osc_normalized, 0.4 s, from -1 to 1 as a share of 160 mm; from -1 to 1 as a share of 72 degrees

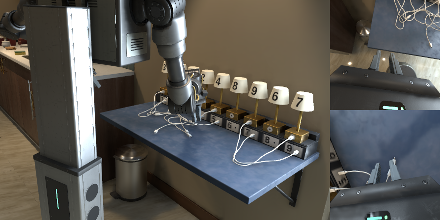R 508 -213 90, -7 -22 -97, -95 31 0, 25. L 411 332 199, 53 -22 -82, -39 -92 0, 25. Base. Camera -753 -725 604, 83 45 -33, 49 -87 3

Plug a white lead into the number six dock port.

[-0.088, 0.154, -0.141, 0.018, -0.009, -0.150, 0.55, 0.000, 0.000, 0.000, 0.000, 0.000, 0.000, 0.55, 0.000, 0.000, 0.000]
